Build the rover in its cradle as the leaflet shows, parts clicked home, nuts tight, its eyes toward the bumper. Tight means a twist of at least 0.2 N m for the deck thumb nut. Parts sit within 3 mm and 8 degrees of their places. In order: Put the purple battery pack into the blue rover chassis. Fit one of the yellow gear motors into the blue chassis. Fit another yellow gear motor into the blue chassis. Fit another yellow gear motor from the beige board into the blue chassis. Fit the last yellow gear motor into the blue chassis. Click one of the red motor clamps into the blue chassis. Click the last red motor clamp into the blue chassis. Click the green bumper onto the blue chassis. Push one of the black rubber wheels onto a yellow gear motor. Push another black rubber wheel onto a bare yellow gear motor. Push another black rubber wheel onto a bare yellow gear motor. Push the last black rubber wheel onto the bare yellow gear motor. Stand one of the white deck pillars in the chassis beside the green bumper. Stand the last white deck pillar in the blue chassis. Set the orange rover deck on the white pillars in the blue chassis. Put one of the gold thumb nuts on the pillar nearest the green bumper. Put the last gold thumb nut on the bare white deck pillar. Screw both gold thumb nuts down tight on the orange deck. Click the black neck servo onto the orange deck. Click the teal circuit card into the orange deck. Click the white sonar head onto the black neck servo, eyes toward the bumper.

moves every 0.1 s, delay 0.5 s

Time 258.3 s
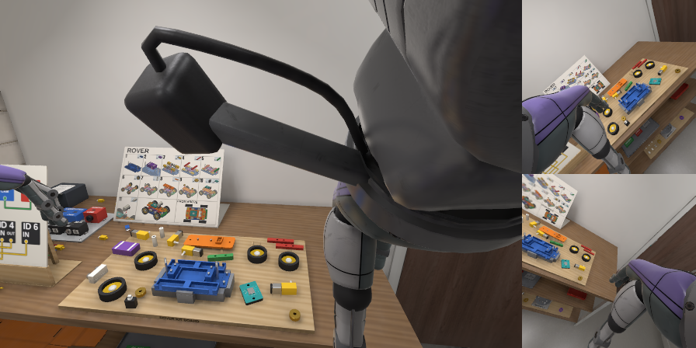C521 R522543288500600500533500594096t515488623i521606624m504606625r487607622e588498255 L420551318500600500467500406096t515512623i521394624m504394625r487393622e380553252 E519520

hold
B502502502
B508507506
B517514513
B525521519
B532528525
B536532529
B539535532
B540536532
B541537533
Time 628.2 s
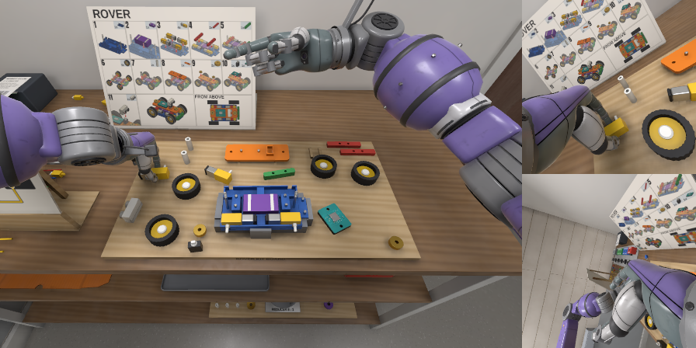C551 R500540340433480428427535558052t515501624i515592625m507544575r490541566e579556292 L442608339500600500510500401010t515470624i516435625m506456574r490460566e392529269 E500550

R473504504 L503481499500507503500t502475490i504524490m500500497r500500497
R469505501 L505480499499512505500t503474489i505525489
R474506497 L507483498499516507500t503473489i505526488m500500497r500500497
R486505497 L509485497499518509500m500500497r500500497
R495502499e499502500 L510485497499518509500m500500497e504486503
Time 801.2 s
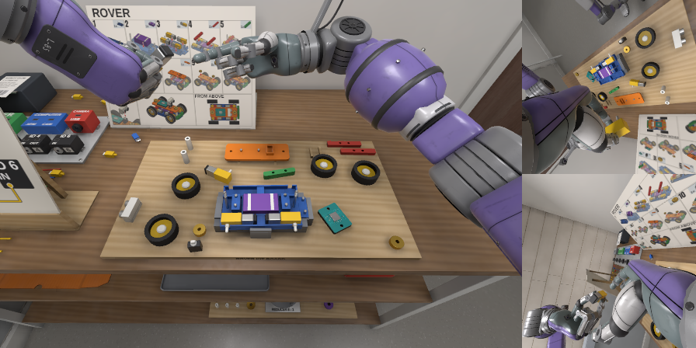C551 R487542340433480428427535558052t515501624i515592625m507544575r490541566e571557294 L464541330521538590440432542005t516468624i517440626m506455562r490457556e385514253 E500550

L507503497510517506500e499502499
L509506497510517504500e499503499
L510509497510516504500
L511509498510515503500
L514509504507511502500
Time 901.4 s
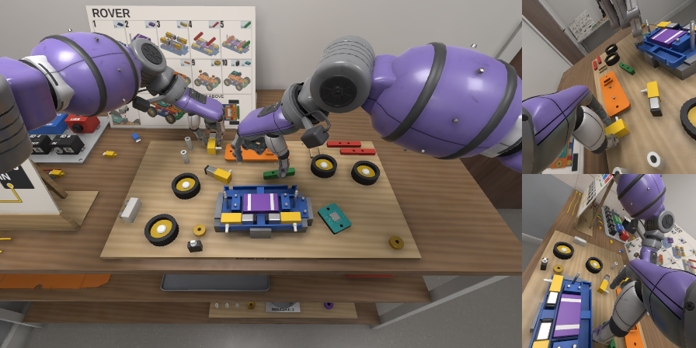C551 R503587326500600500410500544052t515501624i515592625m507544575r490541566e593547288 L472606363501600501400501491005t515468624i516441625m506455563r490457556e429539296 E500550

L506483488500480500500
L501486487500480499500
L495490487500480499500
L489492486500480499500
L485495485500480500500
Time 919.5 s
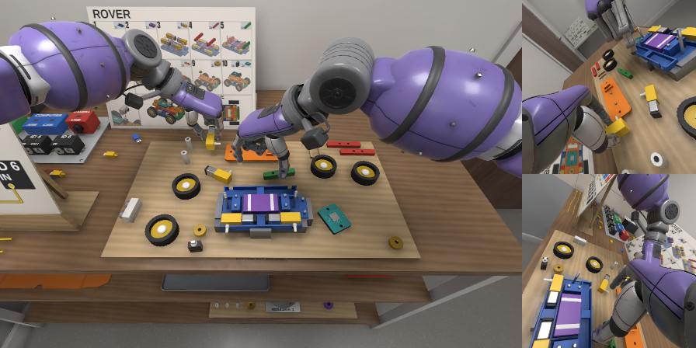C551 R503588326500600500410500544052t515501624i515592625m507544575r490541566e592549288 L472603363501600506400502494006t517469624i517441626m507455562r490457556e425537295 E500550

L500498500501499501500
L501489499500496500500e491487498
L504479496500493500500
L507476493500488500500
L508479490500483500500
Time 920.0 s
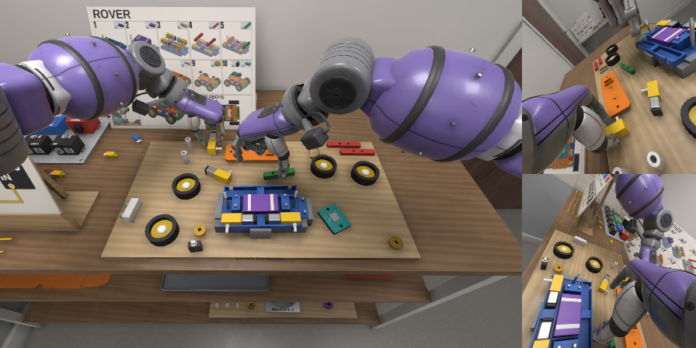C550 R503588326500600500410500544052t515501624i515592625m507544575r490541566e592549288 L472606363502600504400502491006t515468624i517441626m507455562r490457556e427540295 E500550

L506483488500480499500
L501487487500480499500t504473490
L495490486500480499500e482470486
L489493486500480499500e484472485
L484495486499480499500e483479484
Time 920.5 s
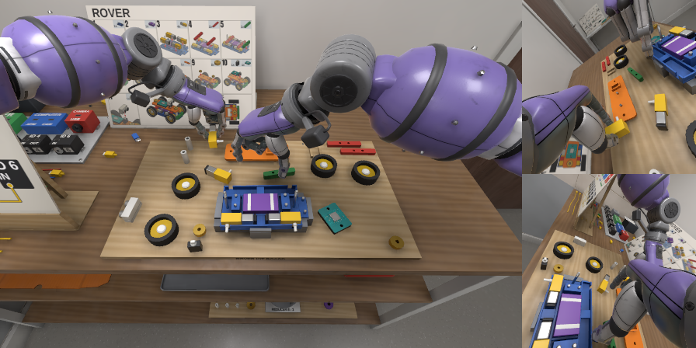C551 R503587326500600500410500544052t515501624i515592625m507544575r490541566e592548288 L475597361501600504403502474006t515468624i517441626m507455562r490457556e419529292 E500550

L482498485499480499500e482485483
L480497485500479499500e483484482
L481497485500480500500e485486483
L480501486499480500500e485496485
L481502488499480500500e481507484
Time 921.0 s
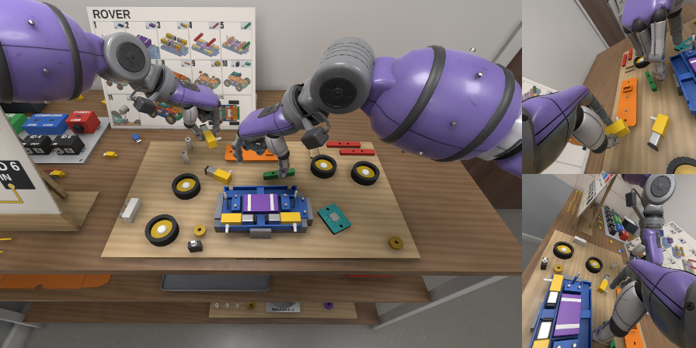C550 R503587326500600500410500544052t515501624i515592625m507544575r490541566e592549288 L471592354500600504419503442006t516469624i517441626m507455562r490457556e409516285 E500550

L480506490499479500500e479518484
L480507492500479500500e479525484
L480510493500480500500e483525487
L479511494500480500500e489517490
L479513495500480500500t504473489
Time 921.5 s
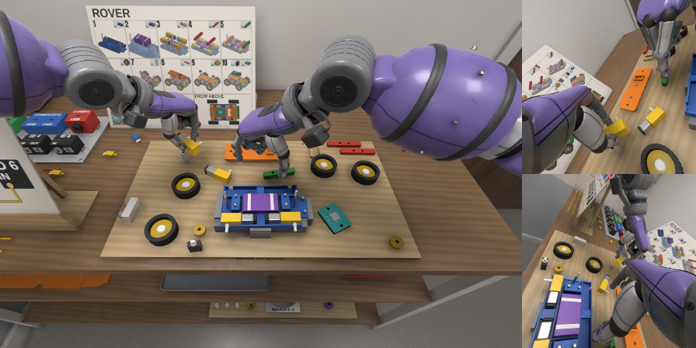C550 R503587326500600500410500544052t515501624i515592625m507544575r490541566e592548288 L462592347500600504441503419006t516469624i517441626m507455562r490457556e402511277 E500550

R500500500 L480513495500480500500
L480512495500480500500
L481513495500481500500
L484516495500485500500
L490517497500490500500
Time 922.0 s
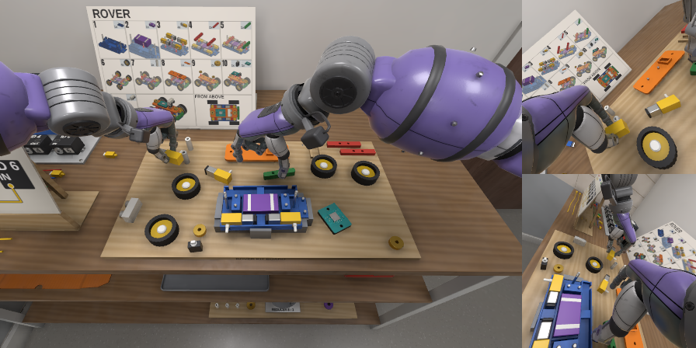C551 R503587326500600500410500544052t515501624i515592625m507544575r490541566e592549288 L450597342499600503478503402006t516469624i517441626m507455562r490457556e393523269 E500550

L496511499500495500500
L499504500
hold
hold
L500501500
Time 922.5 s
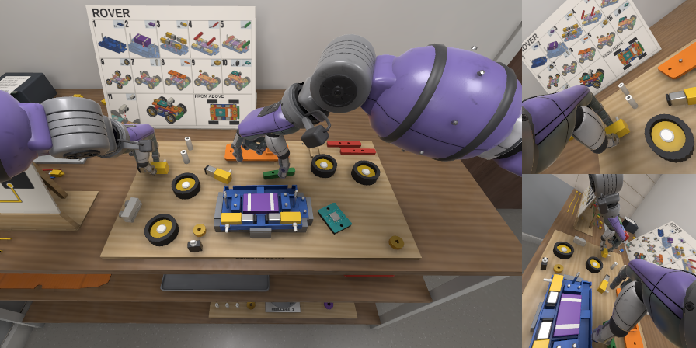C550 R503587326500600500410500544052t515501624i515592625m507544575r490541566e592548288 L442605340499600503507503400006t516469624i517441626m507455562r490457556e391528268 E500550

L500502500
L500503499499501500500
L501503499
L501503500499500500500
Lt505473489
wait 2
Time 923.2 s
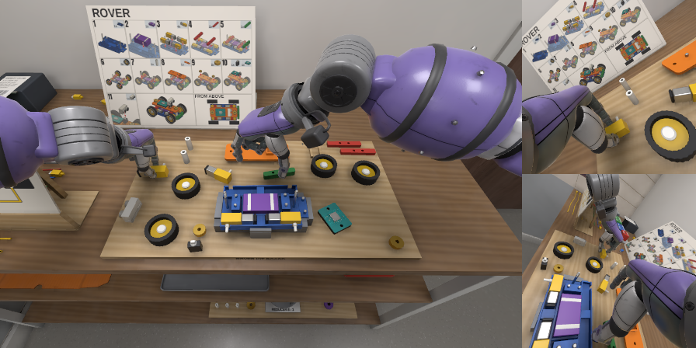C551 R503587326500600500410500544052t515501624i515592625m507544575r490541566e592548288 L441606340498600503509503400006t516469624i517441626m507455562r490457556e391529268 E500550

R500494503495502502500 Lt502486496i502514495
R500488505489503505500 Lt499500500i500501500
R500484507486504507500 L500500500t499501500i500499500
R500483508484505507500 Lt499501500i499499500
R500481508483505507500 L500500500t500501499i500498499
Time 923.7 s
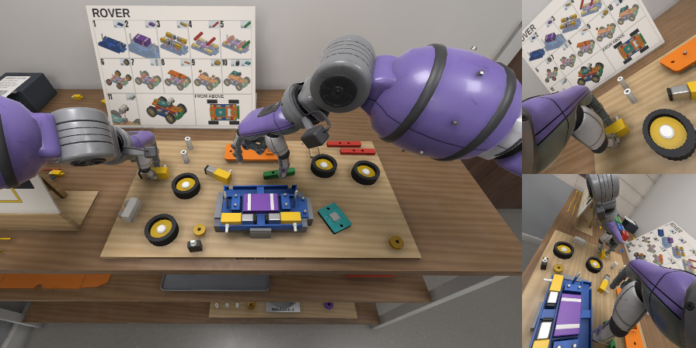C550 R503587326500600500410500544052t515501624i515592625m507544575r490541566e592548288 L442607340498600501508502400006t517469624i517441626m507455562r490457556e392529268 E500550

R500481507483505508500e494495505 L500499500t500502500i500498500
R500481507483505508500 L500498500t499507500i499492500m500502503r500502504
R500482506483505508500 L500496500t499505500i499493500m500502507r500503506
R500483506484505508500 L500494500500501500500t499502500i499495499m500501508r500502507e499493499
R501483506483505508500 L500492500500502499500m500501507r500501506
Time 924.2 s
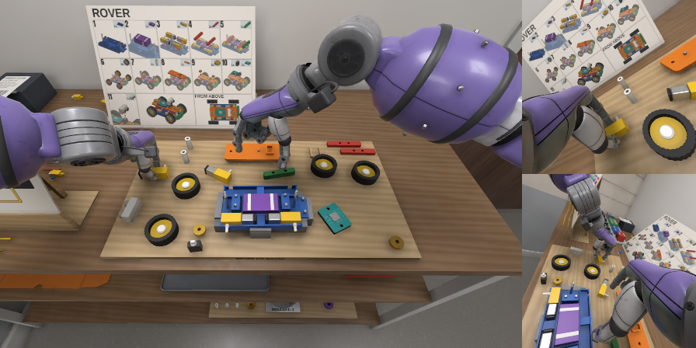C550 R502580328490597479413502550052t515501624i515592625m507544575r490541566e590547290 L442607340498600501508502400009t516471624i517439626m507455562r490457556e392529268 E500550

R501483505483505507500 L500489499499502499500i499500500m500500505r500500504
R500483505484505507500e493496503 L500488499499502499500i499500500m500500502r500500503
R500483505483505507500 L500490499499502499500m499499502
R501483506483505508500 L500492500
R501485505483505508500 L500497500499501500500t500501500
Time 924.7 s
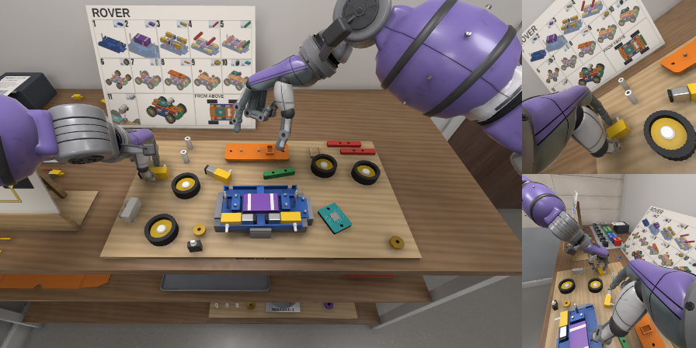C550 R502571330475586455417505555052t515501624i515592625m507544575r490541566e587546291 L442605339498600501508502400017t516476624i516431626m507457569r490459561e392528268 E500550

R500484505484504508500 Lm500500501
R500484505483505507500
R500483504483505507500
R500483504483505507500
R500484504483505508500
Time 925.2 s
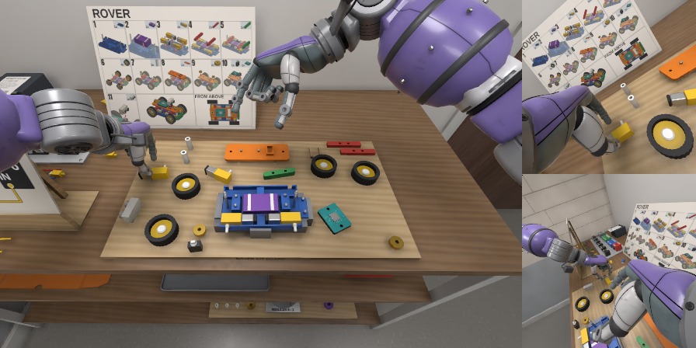C551 R502560333459561433421513560052t515501624i515592625m507544575r490541566e583547293 L442600339500600500505500400017t515475624i515431625m506456574r490459566e391525266 E500550

R500485504483505508500
R500484504483505508500
R500484503483505508500
R500485503483505507500e503504498
R500488505483505507500e502504498
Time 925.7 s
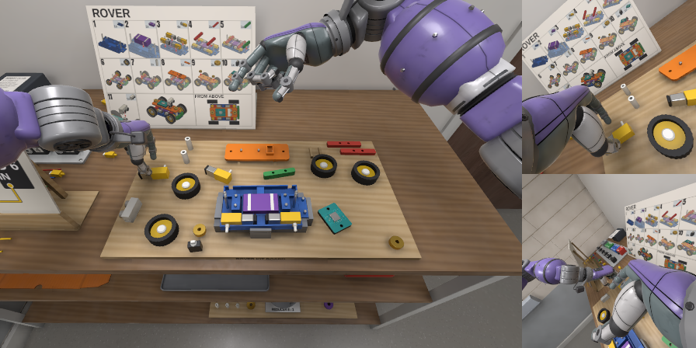C550 R501550335446532422424522562052t515501624i515592625m507544575r490541566e580548294 L442600339500600500504500400017t515476624i515431625m506457574r490459566e391525266 E500550

R499491506484505508500e501507498
R498499507486504507500e498511498
R498504507489503505500e495512498
R499504505494502503500e495509499
hold
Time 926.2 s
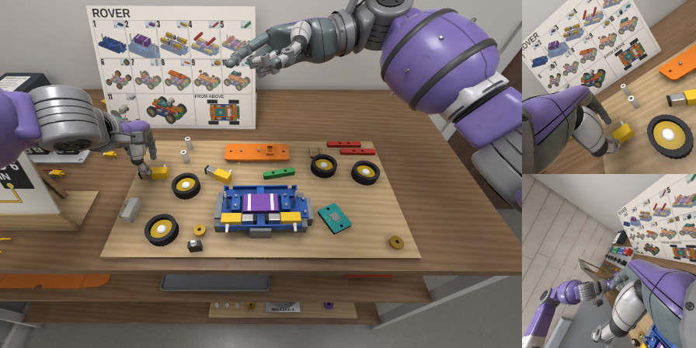C551 R501541337437500423426531560052t515501624i515592625m507544575r490541566e581551293 L442600339500600500504500400017t515476624i515431625m506457574r490459566e391525266 E500550

hold
hold
L500507500500498500500
L501514500500496500500t500497500i500502500
L501517500500496500500t500495500i500504500
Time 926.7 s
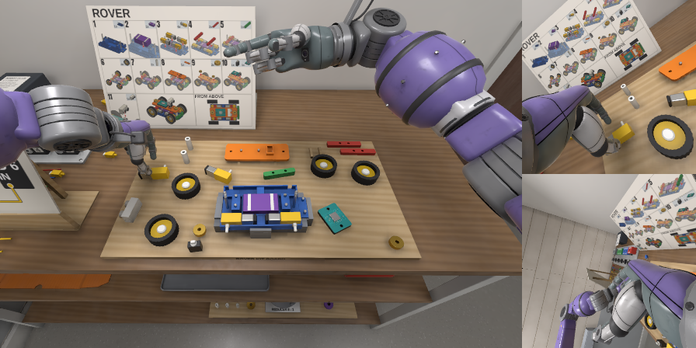C551 R500540340433480428427535558052t515501624i515592625m507544575r490541566e579555292 L442600339500600500504500400017t515476624i515431625m506457574r490459566e391525266 E500550

L500515501i500504500
L499509500t500496500i500505500
L500504500t499496500i500505500
Li500505500
Lt500496500i501505500
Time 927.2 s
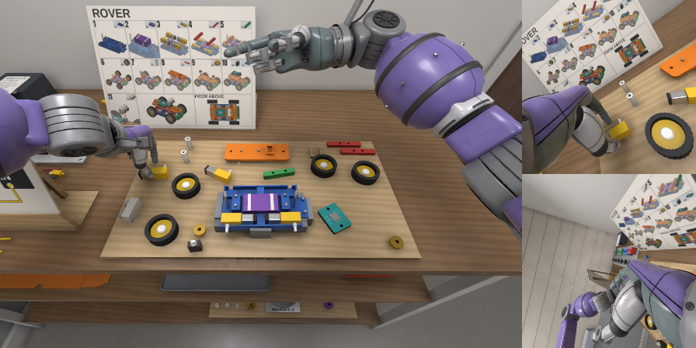C551 R500540340433480428427535558052t515501624i515592625m507544575r490541566e579555292 L442605339500600500508500400015t515474624i515432625m506457574r490459566e392527268 E500550

Lt501496499i501504499
Lt502486496i503514495m500500498r500500498
R497500500 L500499499t503476491i504523490m500500497r500500497
R485502502 L501490499500503501500t503473489i504526488
R473504504 L503481499500507503500t503472489i504526488m500500497r500500497
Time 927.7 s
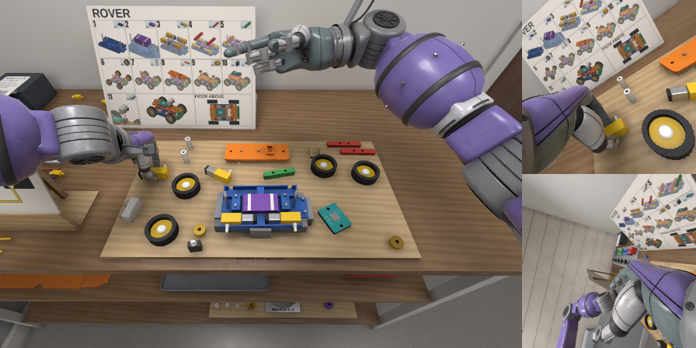C550 R500540340433480428427535558052t515501624i515592625m507544575r490541566e579555292 L442607339500600500508500400007t515469625i515438626m506457574r490459566e392528269 E500550

R470505501 L505479499500512506500t503473489m500500497r500500497
R474506497 L507483498499516508500m500500497
R486505497 L509485497499517508500t504473489m500500497r500499497
L509485497499518508500
R500500500 L509486497499518508500m500500497r500499497e504486502
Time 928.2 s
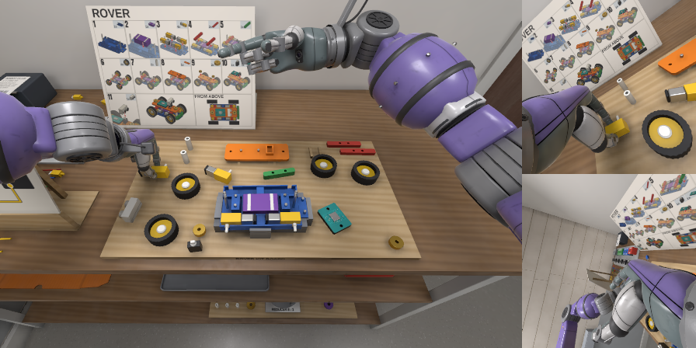C551 R496540340433480428427535558052t515501624i515592625m507544575r490541566e578556293 L442604339499600500506500400004t515467624i518440625m506456572r490459563e392527268 E500550

L509486497499518509500
L509485497499518509500m500500497r500499498
L508485497500518509500
L507486497501518508500
L507486496503518508500t505473489m500499498r500499499e498499497
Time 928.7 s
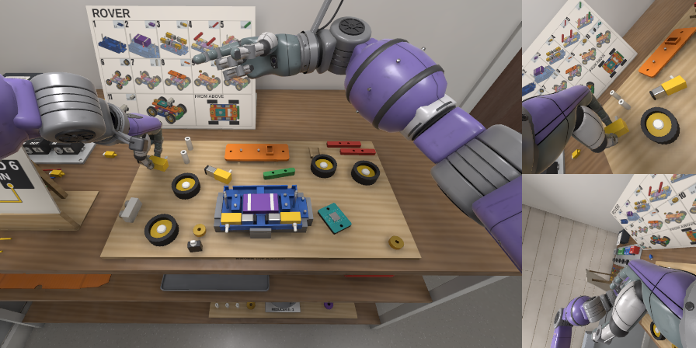C550 R487542340433480428427535558052t515501624i515592625m507544575r490541566e572557294 L446595338484599501474497404004t515467624i516440625m506456567r490458558e392521268 E500550

L507485496504517508500e497500496
L506485496505517509500
L506485497506517509500
L505485497506517508500
L505485496506517508500
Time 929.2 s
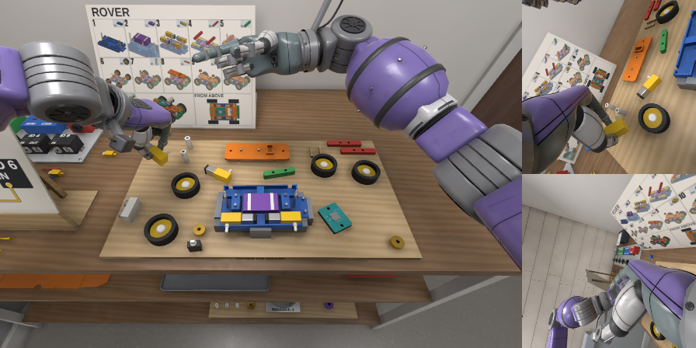C551 R487542340433480428427535559052t515501624i515592625m507544575r490541566e572557294 L450587336470595511445492417005t515467624i516440625m506456564r490457556e393516268 E500550

L505486496506517508500
L505486496506517508500e496502494
L505486496506517508500e495502493
L505486496506517508500
L505485497506517508500
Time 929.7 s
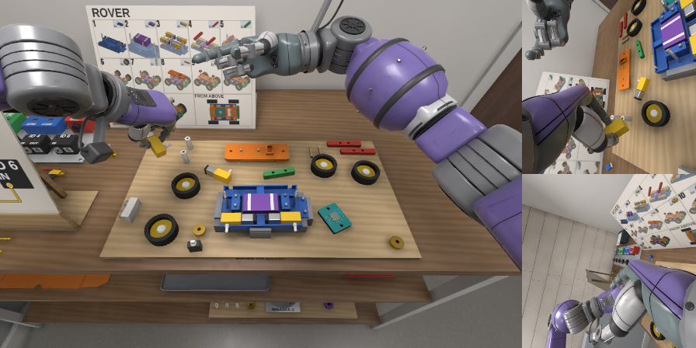C551 R487542340433480428427535558052t515501624i515592625m507544575r490541566e572557294 L452580335463588529425490434005t516467624i516440625m506455563r490457556e392515266 E500550

L505486497506517509500
L504486496506517509500e495503493
L504486496506517508500
L503487497505516507500
L503491498504510505500
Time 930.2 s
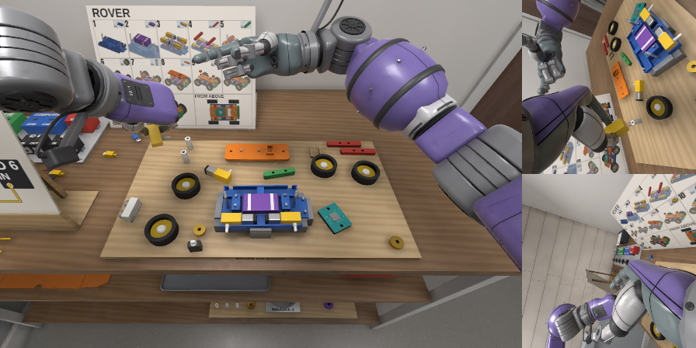C550 R487542340433480428427535558052t515501624i515592625m507544575r490541566e572557294 L455571334463577552409483461005t516467624i516440625m506455563r490457556e390514262 E500550

hold
hold
hold
L501494499502507503500
L503488498504514507500
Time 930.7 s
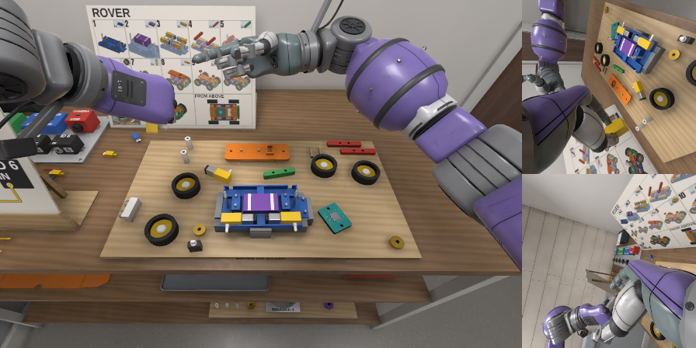C550 R487542340433480428427535558052t515501624i515592625m507544575r490541566e572557294 L457564333470567568405473484005t516467624i516440625m506455563r490457556e388514259 E500550

L504485497506517508500e496503494
L504486497506517508500e495506494
L503486497506517508500e497501494
L503485497506518509500
L504485497506518509500
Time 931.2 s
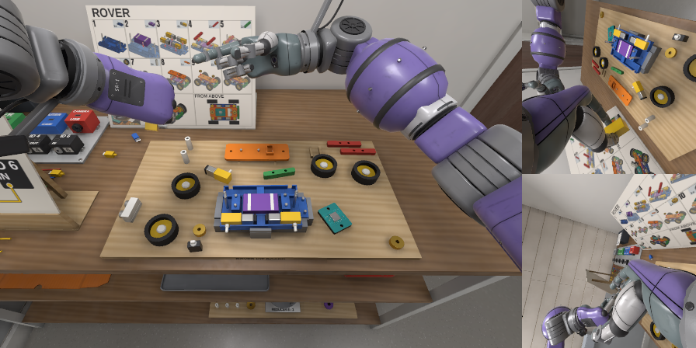C551 R487542340433480428427535558052t515501624i515592625m507544575r490541566e572557294 L458562333473563573405468493005t516467624i516440625m506455563r490457556e387513257 E500550

L503486498506517508500e498505497
L503486498506517508500t502473489
L503486498506517508500
L503484498507517509500
R500500500 L503486498506517509500
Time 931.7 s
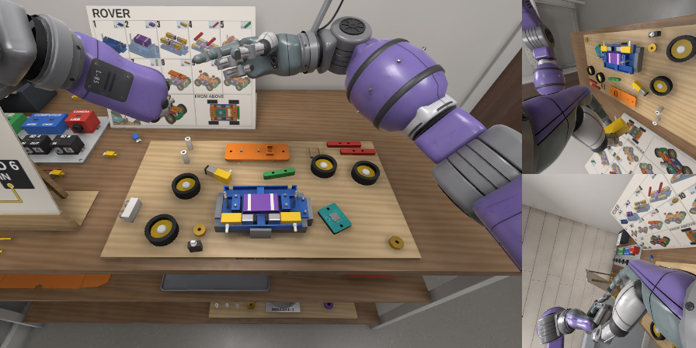C550 R487543340433480428427535558052t515501624i515592625m507544575r490541566e572557294 L461554332490551585413454518005t516467624i516440625m506455563r490457556e386514255 E500550

L503486499506517508500
L503486499506517508500
L503485499506517508500
L504485498506517508500
L504486498507517508500
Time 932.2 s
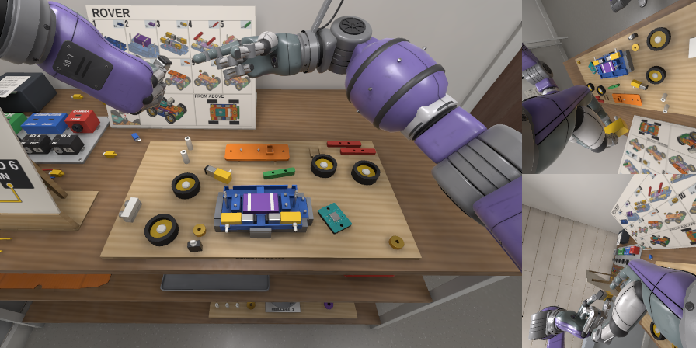C550 R487542340433480428427535559052t515501624i515592625m507544575r490541566e572557294 L463545331510541591430438536005t515467624i516440625m506455563r490457556e385515253 E500550

L504488498507517508500
L505492498508517508500
L506497498508516507500
L508503498509517505500
L509506497510517504500
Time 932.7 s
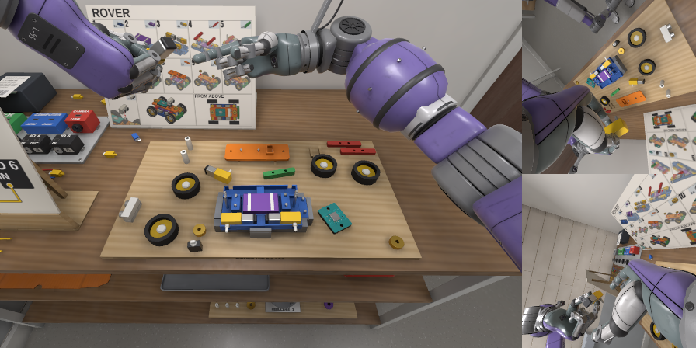C551 R487542340433480428427535558052t515501624i515592625m507544575r490541566e572557294 L465538330531535589450427546005t515467624i516440625m506455563r490457556e385514253 E500550

L510508497511516504500
L511509498510515504500
L514509505507511502500
L515507511504506501500
L510504509
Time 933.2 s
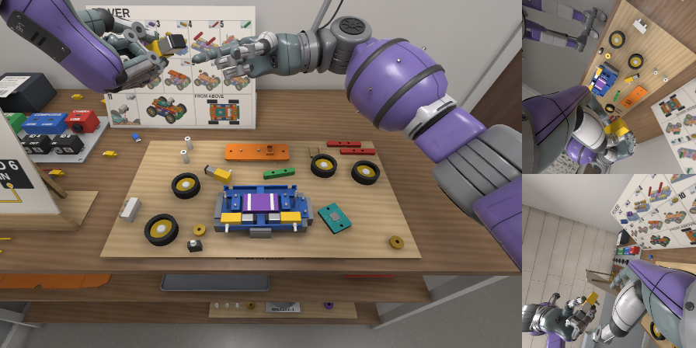C551 R487542340433480428427535558052t515501624i515592625m507544575r490541566e572557294 L470537328555526579476414545005t515467624i516440625m506455563r490457556e385515255 E500550

L504502503
L500500500
hold
R501499500 Lt504473489
R504496498505498497500
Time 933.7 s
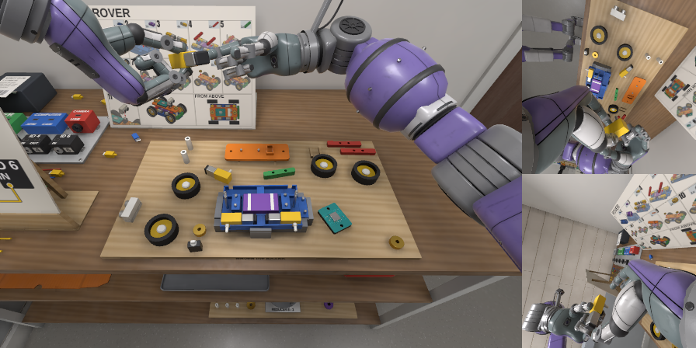C551 R487542340433480428427535558052t515501624i515592625m507544575r490541566e572557294 L477540330567520572486408538005t515467624i516440625m506455563r490457556e387516259 E500550

R507493495511497495500
R508494493515496493500
R508500493516495493500
R507505494517494492500e504485503
R505511496517495492500e504487502 L500499501499499500500
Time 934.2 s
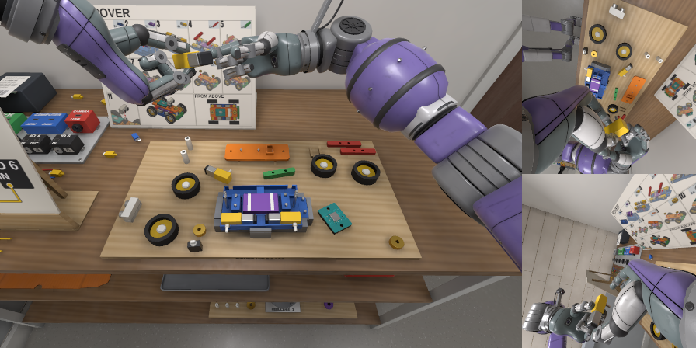C551 R488542339434483427427535559052t515501624i515592625m507544575r490541566e572556294 L477540330567520572486408538005t515467624i516440625m506455563r490457556e387516259 E500550

R504514496517495492500 L499495506496496499500
R504515496517495493500 L499492511492491498500
R504516496517495493500 L499492515489488497500
R504516496517495492500 L499495515488486496500
R503516495517495492500 L499502513487486496500
